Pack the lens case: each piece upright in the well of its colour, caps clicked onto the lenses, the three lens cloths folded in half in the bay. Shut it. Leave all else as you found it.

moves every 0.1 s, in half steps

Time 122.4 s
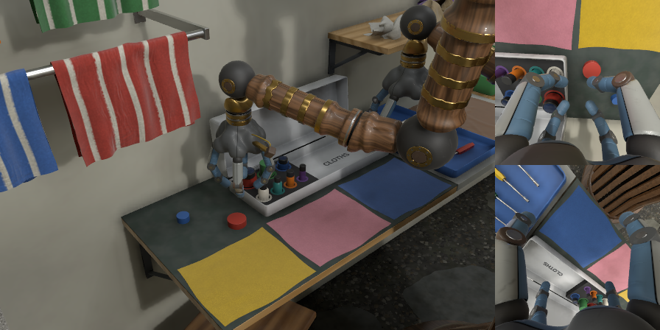C531 R600648534500600500420500440196t500390679i609500679m500609679r391500679e689611491 L491664503498600507491507401057t500538678i538500678m500462679r462500679e582609447

L476522448500506503500e490504471
L484532463500502503500
L495538477
L500540486
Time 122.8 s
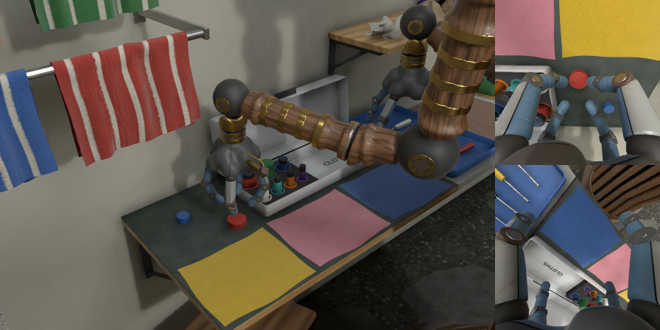C531 R600648533500600500420500440196t500390679i609500679m500609679r391500679e689611491 L487672494497600506487506401057t500538678i538500678m500462679r462500679e580610440

L502536496
L501522499
L503506500
hold
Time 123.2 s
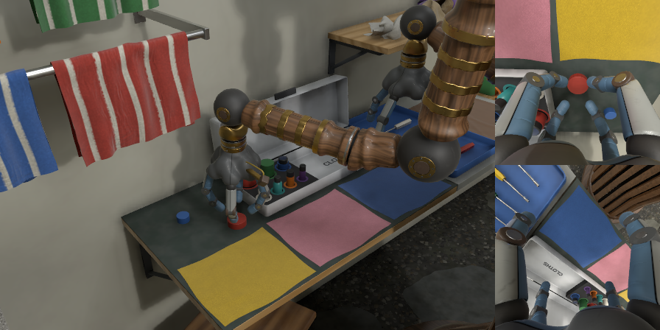C531 R600648534500600500420500440196t500390679i609500679m500609679r391500679e689611491 L487676493497600506488506401057t500538678i538500678m500462679r462500679e580610438

hold
L501508499
L503520497
L503524497
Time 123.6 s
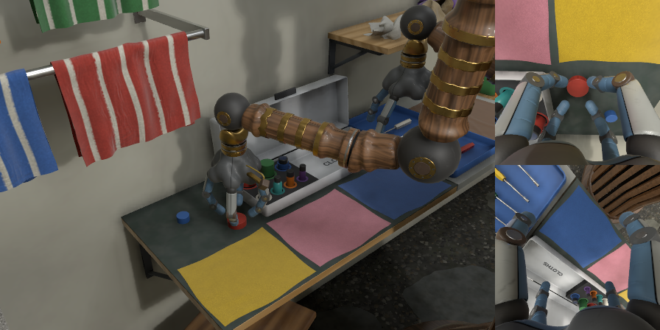C531 R600648534500600500420500440196t500390679i609500679m500609679r391500679e689611491 L487680493497600506488506401057t500538678i538500678m500462679r462500679e580610438

L503522500
L503518500
L503512500
L503510500
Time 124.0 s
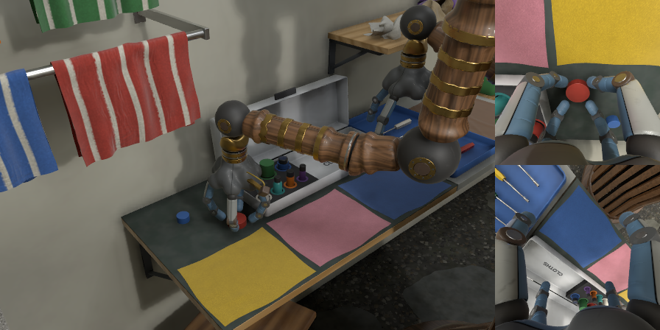C531 R600648534500600500420500440196t500390679i609500679m500609679r391500679e689611491 L487684493497600506488506401057t500538678i538500678m500462679r462500679e580610437

L501510499
L501506499
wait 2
Lt500498500i498500500m500502500r502500500
Lt500496500i496500500m500504500r505500500
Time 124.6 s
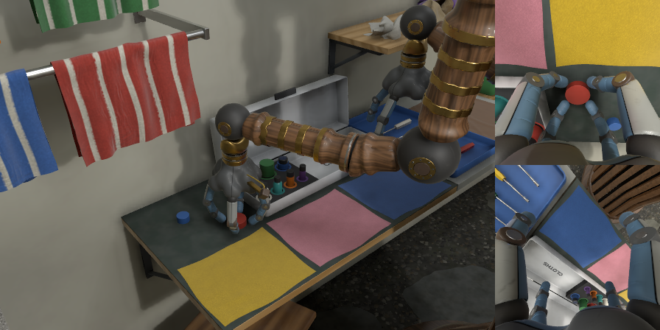C531 R600648534500600500420500440196t500390679i609500679m500609679r391500679e689611491 L487685493497600506488506401056t500538678i538500678m500462679r462500679e580610437

Lm500504500
Lt500496500i496500500m500505500r505500500
Lt500496500i496500500m500505500r505500500
Lt500496500i496500500m500505500r505500500
Lt500497499i495500498m500505498r506500498
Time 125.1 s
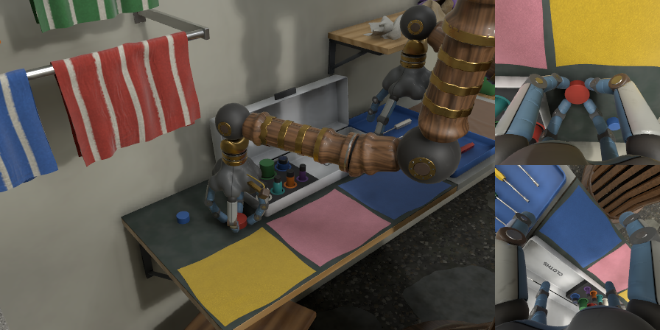C531 R600648534500600500420500440196t500390679i609500679m500609679r391500679e689611491 L487685493497600506488506401047t500533679i534500679m500466679r467500679e580610437

Lt500490495i485500493m500516492r516500492
Lt500483491i475500487m500526486r526500486
Lt500481490i472500485m500528484r528500484
Lm500527485r527500485
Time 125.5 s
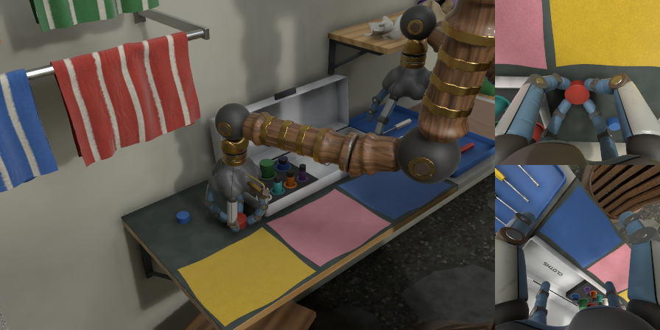C531 R600648534500600500420500440196t500390679i609500679m500609679r391500679e689611491 L487685493497600506488506401043t500532678i533501678m501469678r469500678e580610437

Li473499486m499527486
Lr526501486
hold
hold
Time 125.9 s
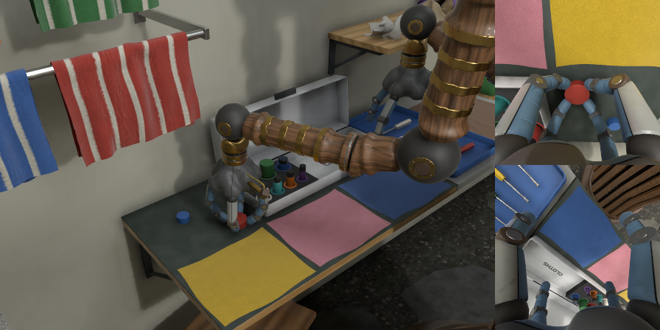C531 R600648534500600500420500440196t500390679i609500679m500609679r391500679e689611491 L487685493497600506488506401043t500532678i533501678m501469678r470500678e580610437

hold
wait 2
L501482499
L501464499
L501458501
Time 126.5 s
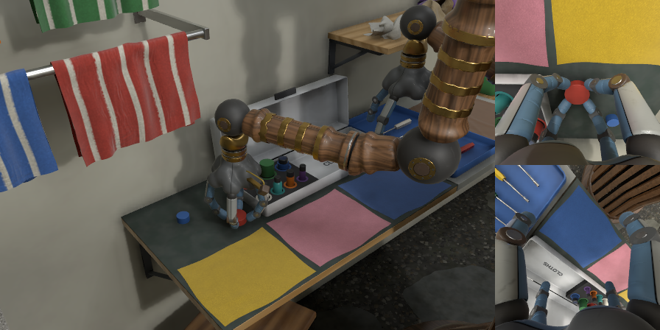C531 R600648534500600500420500440196t500390679i609500679m500609679r391500679e689611491 L487681493497600507488506401043t500532678i533501678m501469678r470500678e580610437

L501456504499496501500
L502450514499488501500e507496537
L502444523500484500500m498526486e509492554
L503444530499482499500e507490557
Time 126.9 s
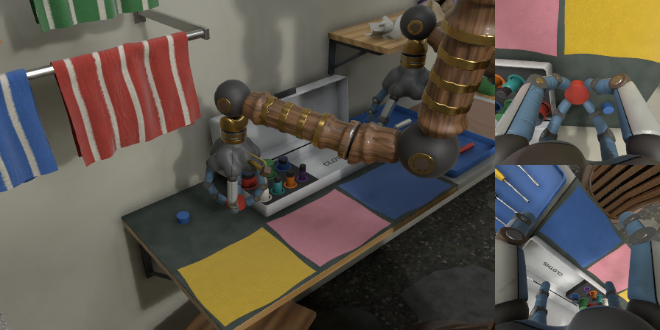C531 R600648533500600500420500440196t500390679i609500679m500609679r391500679e689611491 L487671496496600506495506400043t500532678i533501678m501469678r470500678e581610443

L505448531499484499500e504490554
L513466540500490500500e508490547
L521484552
L526490558
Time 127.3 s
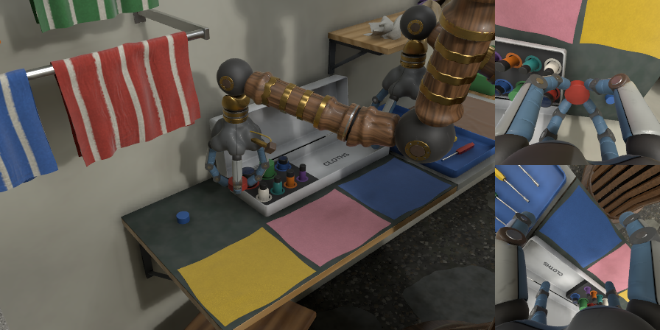C531 R600648534500600500420500440196t500390679i609500679m500609679r391500679e689611491 L489663505496600506503506400043t500532678i532500678m500469678r469500678e582608452

L526490558
L524494555
L519496553
L513498546
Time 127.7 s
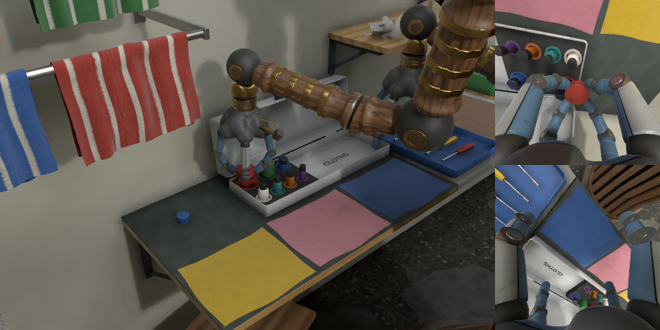C531 R600648534500600500420500440196t500390679i609500679m500609679r391500679e689611491 L494662518496600505503505400043t500532678i532500678m500469678r469500678e584605459

L508500541
L507504537
L505506531
L502512520
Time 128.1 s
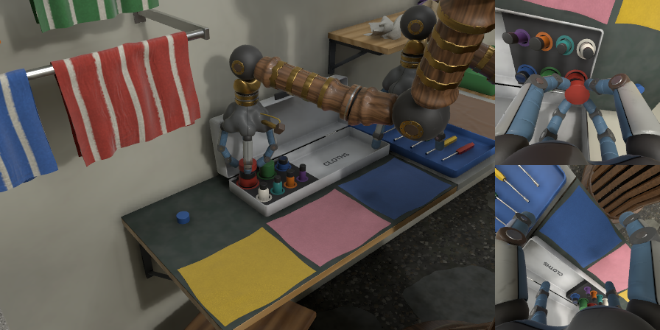C531 R600648534500600500420500440196t500390679i609500679m500609679r391500679e689611491 L495663527496600505503505400043t500532678i532500678m500469678r469500678e584603466

L503514509e502494514
L500510500
L501502499
hold
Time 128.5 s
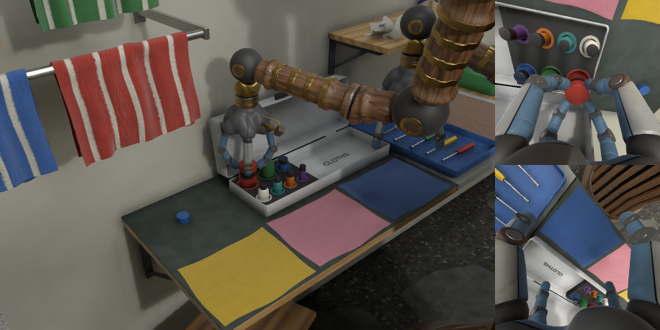C531 R600648534500600500420500440196t500390679i609500679m500609679r391500679e689611491 L495665528496600505503506400043t500532678i532500678m500469678r469500678e585602467

hold
Lm497526487
L500502497
L499504499
L500504500
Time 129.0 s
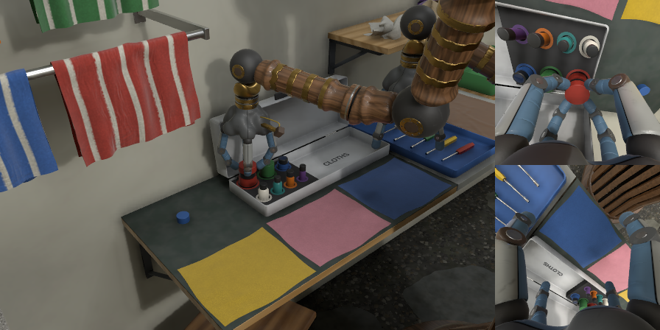C531 R600648534500600500420500440196t500390679i609500679m500609679r391500679e689611491 L494666528496600505503506400043t500532678i532500678m500469678r469500678e584602467

L501504499
L501504499
L501504499
L501504499
